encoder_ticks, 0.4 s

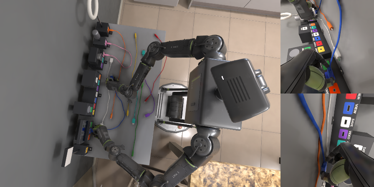R joints 54 8 -88 74 -7 -87 37, 568 -83 12, 32 -75 -58, 92 39 0, 17, tips 15 25 124, 15 70 126, 6 44 74, -9 40 66, -21 39 59. L joints 46 54 -67 81 114 -14 -119, 611 278 47, 82 8 -56, -10 100 1, 16, tips 15 -25 125, 16 -70 125, 6 -43 74, -10 -40 66, -22 -39 59. Torso joints 444. Base. Camera 340 145 1131, 2 -14 -99, -99 -15 1
2657,2145,1044,2891,1973,1059,2465,17,15,25,124,15,70,126,6,44,74,-9,40,66,-21,39,59,2569,2664,1283,2969,3347,1891,690,16,15,-25,125,16,-70,125,6,-43,74,-10,-40,66,-22,-39,59,444,0,0,2048

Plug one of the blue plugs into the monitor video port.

2657,2144,1044,2888,1976,1062,2463,18,15,25,124,15,72,126,6,44,74,-10,41,65,-21,39,59,2806,2668,908,3004,3279,2097,945,4,15,-35,123,16,-57,124,6,-44,74,-10,-40,65,-22,-39,59,444,0,0,2048
